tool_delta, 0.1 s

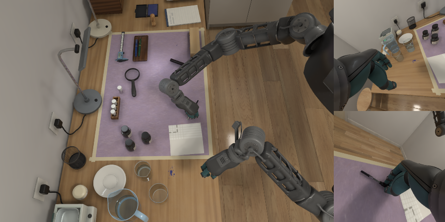R 37 1227 628, 0 100 -1, 88 0 -48, 8, tips 15 32 125, 24 55 126, 6 55 126, -10 41 60. L 108 1001 283, 0 100 0, 91 0 41, 48, tips 14 -15 125, 24 -78 125, 6 -78 125, -10 -40 66. Base. Camera 1243, -6 88 47, 100 7 0

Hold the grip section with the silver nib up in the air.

R500500492500500500492t501507498i499496498m500497498r500500501 L500500500500500500501t500500500i500500500m500500500r500500500 B500500500
